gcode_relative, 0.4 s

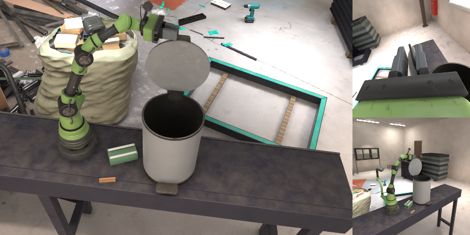R 420 92 625, 99 -12 -3, -12 -99 -11, 18. Camera 485 -876 1240, -2 68 -74, 99 10 7

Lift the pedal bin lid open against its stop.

G91 G1 X-0.2 Y7.0 Z-0.3 A-1.8 B-0.1 C-0.3 S17.9
